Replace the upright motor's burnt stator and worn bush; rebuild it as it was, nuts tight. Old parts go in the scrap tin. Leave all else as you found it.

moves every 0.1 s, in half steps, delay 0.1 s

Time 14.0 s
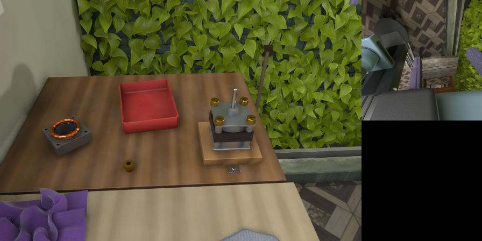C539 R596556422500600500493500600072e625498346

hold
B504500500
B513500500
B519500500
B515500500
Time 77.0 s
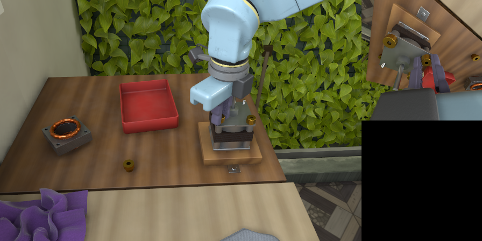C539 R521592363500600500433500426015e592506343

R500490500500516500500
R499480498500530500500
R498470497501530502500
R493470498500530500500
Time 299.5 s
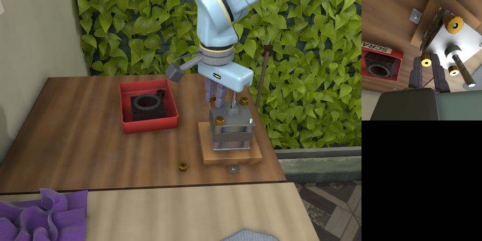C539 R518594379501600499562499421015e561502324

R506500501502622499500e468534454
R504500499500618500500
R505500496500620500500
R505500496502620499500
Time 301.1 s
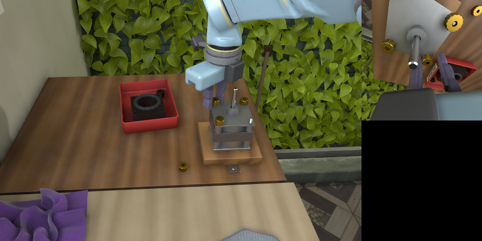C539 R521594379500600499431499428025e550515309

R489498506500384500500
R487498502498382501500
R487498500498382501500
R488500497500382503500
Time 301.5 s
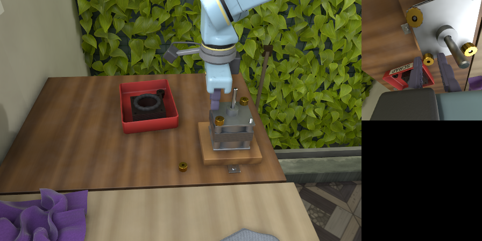C539 R518594380501600499511499401025e555508318

R488500494501384502500
R490500493500384500500
R493500490500384500500
R497500490498382501500
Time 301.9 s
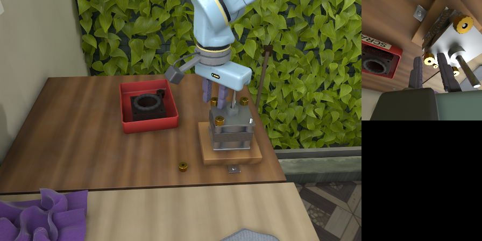C539 R516594379500600499584499445025e561502325

R499500488498384501500
R499500488500384500500
R503500488500382500500
R506498488500382500500
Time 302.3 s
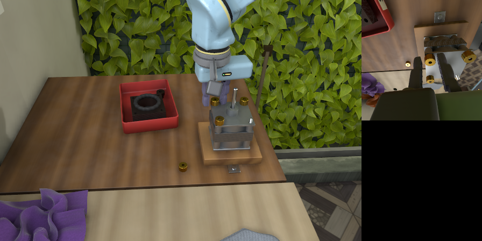C539 R515594376500600499595500531025e567498333

R508500491500384500500
R510500490498382501500
R511500494498384501500
R513500498498384501500
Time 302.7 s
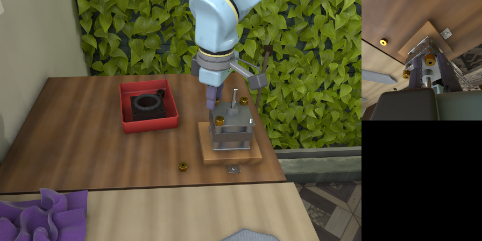C539 R517594374500600499537501593025e572494339

R512500499500382500500
R512500503501382502500
R511500504500382503500
R512500509498384501500
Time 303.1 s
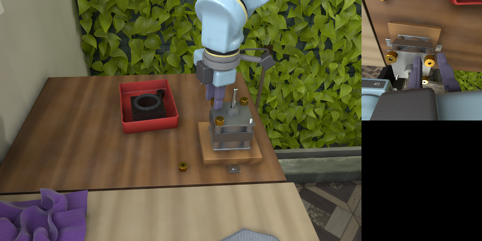C539 R520594374500600500451500587025e578493347

R507500510498386501500
R506500511500388500500
R504500512500388500500
R501500512498388501500
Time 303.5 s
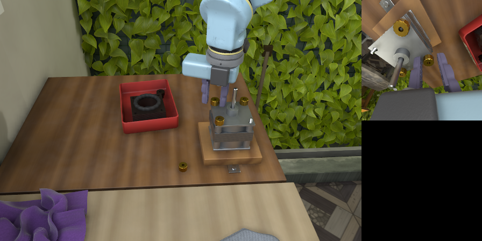C539 R521593377501600500402501520025e583493355

R497500510498404501500
R492500506498424501474
R493502500500452500500
R496500501500484500500
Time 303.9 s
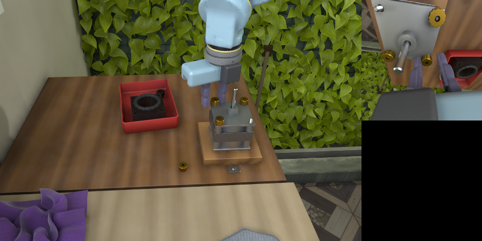C539 R521593378500600499411500455023e586496362

R498500497500522500500
R499500496500552500500
R498500494500580500500
R497500492500602500500
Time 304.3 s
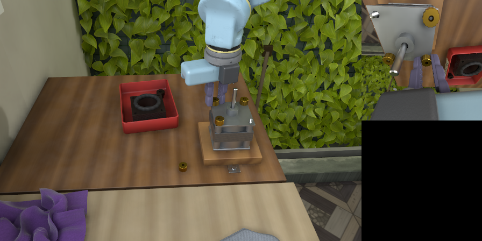C539 R521594378500600499403500476015e585496361

R497500492502614499500
R496500491502614499500
R494500492502614499500
R492500493502618499500
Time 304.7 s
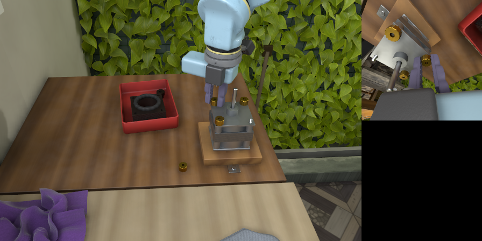C539 R520594376500600499416501555015e582494354

R491500494502620499500
R489500496500620500500
R490500497500620500500
R489500498500622497500
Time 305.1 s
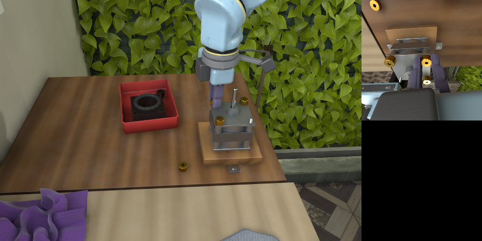C539 R519594375500600499489501599015e577493346

R490500500500620497500
R491500502500618500500
R492500503500620500500
R494500505502620499500
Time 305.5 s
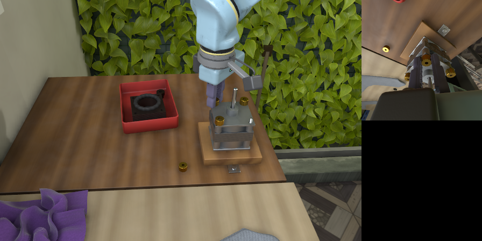C539 R517594376500600499570500571015e572495339

R494500505502618499500
R496500505500618500500
R498500507500620500500
R499500506500620500500
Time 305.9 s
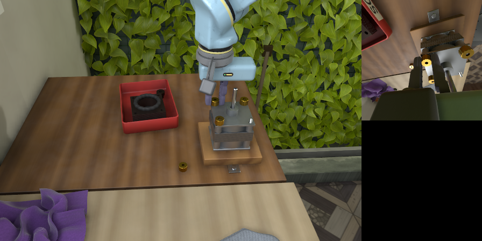C539 R517594378500600499600500490015e566498331

R501500504500618500500e469524458
R502500503500620500500
R502500503502620499500
R504500502500620500500
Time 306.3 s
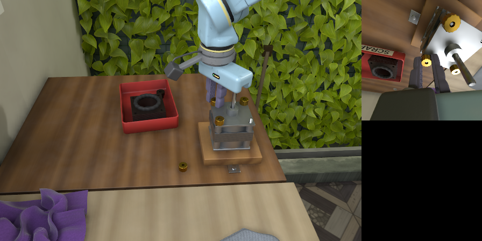C539 R518594379500600499555499417015e560502323

R504500499500618500500
R504500499500618500500
R505500496500620500500
R504500495502620499500
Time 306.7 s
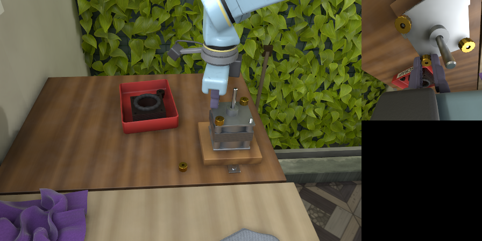C539 R519594379501600499471499404015e554509315

R502500493502608499500
R501500494500588500500
R499500496501556502500
R498500497501524502500
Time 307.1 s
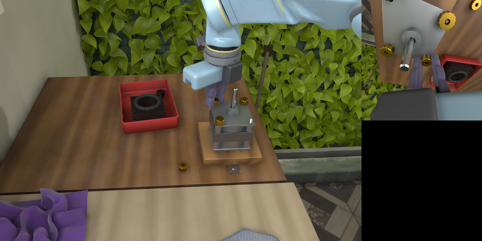C539 R520594378501600499415500447015e549517308

hold
R497500500
R497500500500500500510
hold
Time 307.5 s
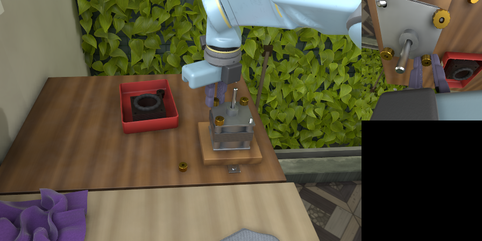C539 R521594378501600499412500452015e548518306

hold
R500500503500482500500
R500500507498454501500
R497500510500424503500
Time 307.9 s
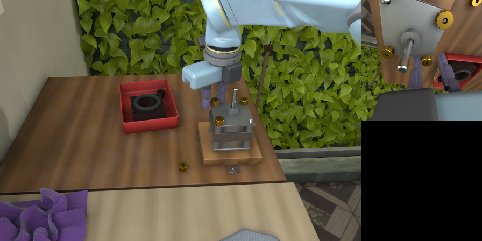C539 R521594379501600499418501443025e549518307

R493498508500400503500
R491498504500386500500
R489500506500382500500
R488500501498382501500
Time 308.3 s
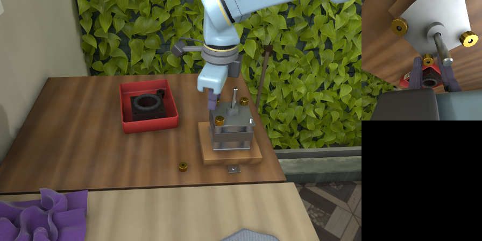C539 R519594380501600499479500402025e553510314

R488500497498382501500
R488500494498382501500
R488500494500384500500
R491498492500382500500
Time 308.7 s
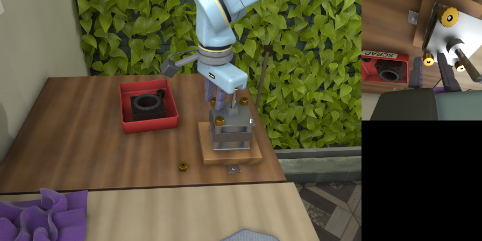C539 R516594379500600499563499422025e559504323

R493500488498382501500
R496500488498384501500
R499500488500384500500
R503500488500384500500
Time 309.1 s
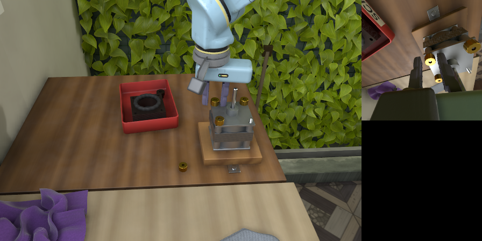C539 R515594377500600499600500500025e564499330

R506500488498382501500
R507498490498382501500
R508500491498384501500
R511500494500384500500
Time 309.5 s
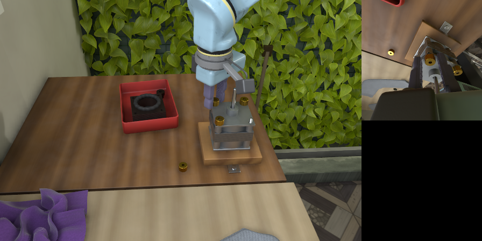C539 R516594375500600499563500578025e570495337

R512500496501384502500
R513500498500384503500
R514500502498382501500
R511500504500382500500
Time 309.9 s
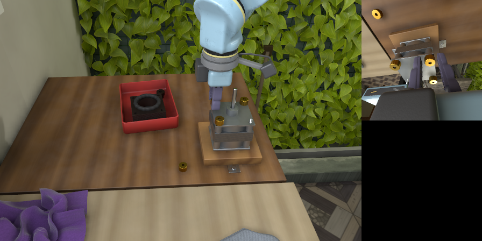C539 R519594374500600499480501598025e576493344

R509500506500382500500
R509500508498386501500
R508500511498386501500
R504500512498388501500
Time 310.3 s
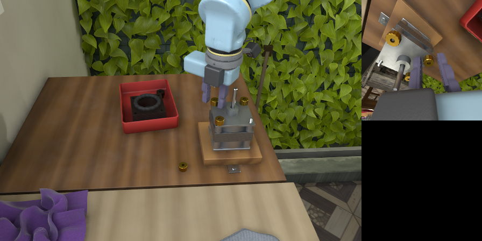C539 R521594376500600499412501547025e581493352

R501500512498390501500
R498500511498396501500
R495500506500414500500
R492502503500440500474
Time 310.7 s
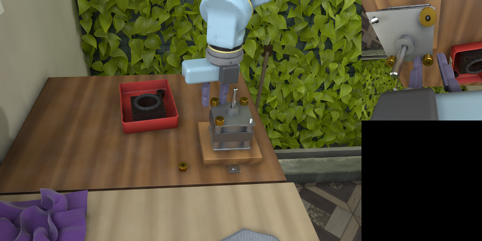C539 R521594378500600499405500470025e585495360

R496500501500472500500
R496500498501502502500
R498500497501530502500
R499500496500558500500
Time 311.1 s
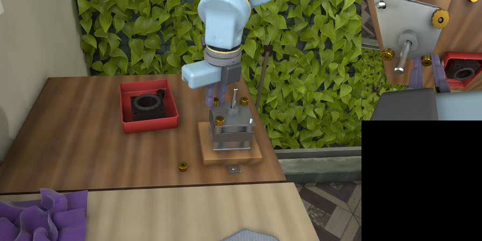C539 R520594378500600500410500457015e586496362

R498500494500588500500
R497500492500608500500
R496500491500614500500
R494500492502616499500
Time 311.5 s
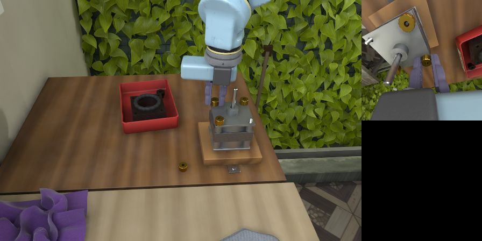C539 R521594377500600499402500521015e583495357

R494500492502618499500
R492500493502620499500
R491500494500622500500
R490500497500620500500
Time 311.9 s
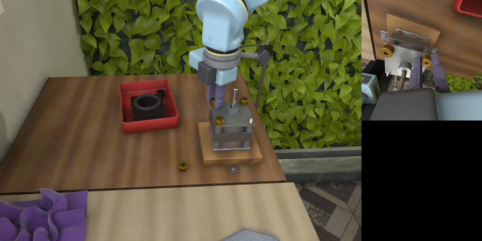C539 R519594376500600499453501588015e579493350

R490500497500620497500
R490500500500620497500
R490500500500620500500
R491500502500620500500
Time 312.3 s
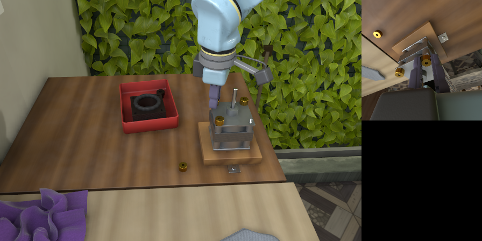C539 R518594376501600499539501592015e574494342

R492500503502620499500
R494500505502622499500
R496500505500620500500
R496500505500620500500
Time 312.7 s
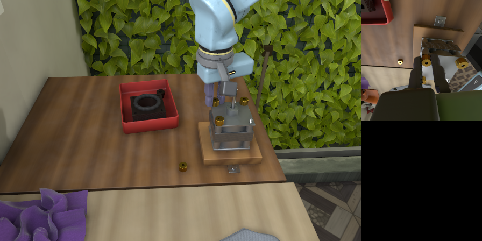C539 R517594377500600500596500528015e568496334

R501500504500620500500
R502500503500620500500
R504500502499622498500
R506500498499620498500
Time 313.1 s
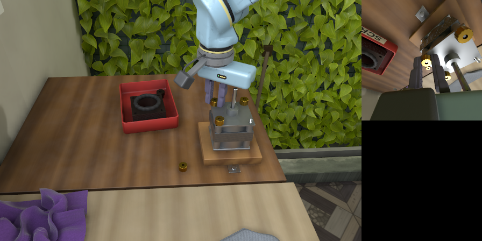C539 R517594379500600499582500443015e563500327

R505500494500620500500
R504500492500620500500e470532450
R503500490499618498500
R502500489499618498500
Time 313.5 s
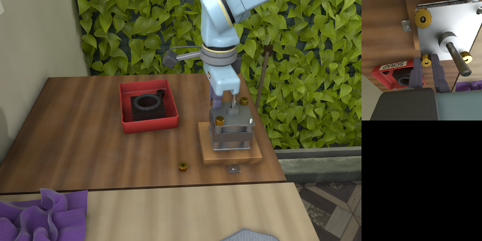C539 R519594379500600500508500400015e557505318

R499500488500620500500
R497500490500622500500
R494500489500620500500
R493500490501608502500
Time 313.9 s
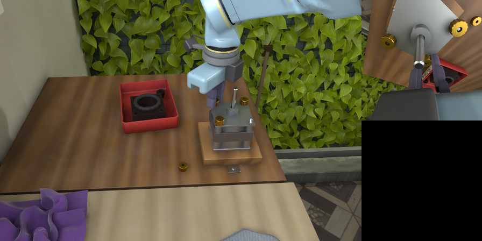C539 R520594379502600499428501431015e551514310

R497500500500476500500
R497500500
hold
hold
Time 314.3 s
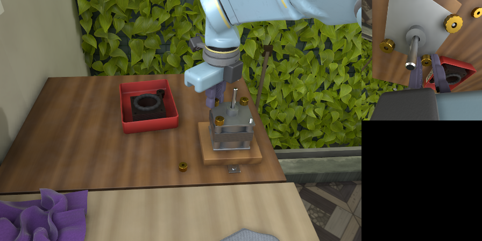C539 R520594379502600500427501431016e550516309

hold
R499500498500498500510
R500500500
R502500503
R504494505
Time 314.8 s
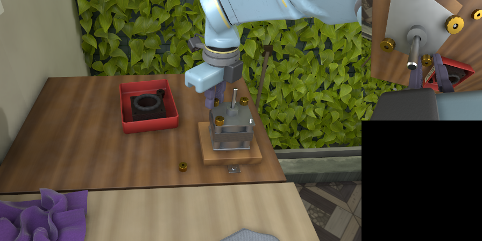C539 R520594379502600500428501431024e550515309

R502478503
R498464501500494500500
R488464497498470501500
R475472494498444501500
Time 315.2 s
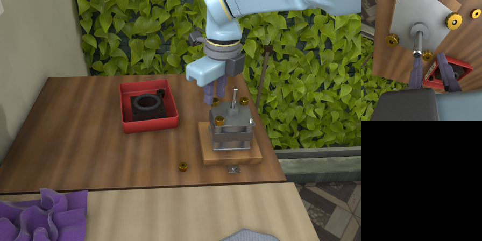C539 R520590379502600500429501429025e552513309

R466486491500416500500
R458498487501396502500
R458506484501388502500
R461510482500388500500
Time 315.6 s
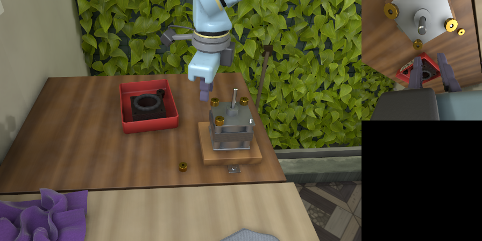C539 R514587377501600500480500402025e555508313

R464514479500386500500
R466516478498388501500
R471516474498388501500
R474518472498386501500
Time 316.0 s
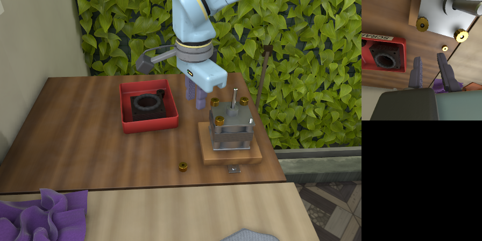C539 R506589373500600501561500420025e558505319

R482518469500388500500
R486518465500386500500
R490518463500388500500
R494518462500388500500
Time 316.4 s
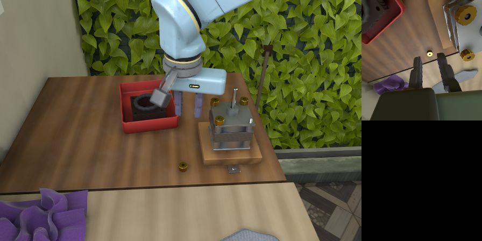C539 R501593366499600500600501494025e560503324

R497522460500388500500
R500524457500388500500
R502528456500392500500
R505532456500400500500
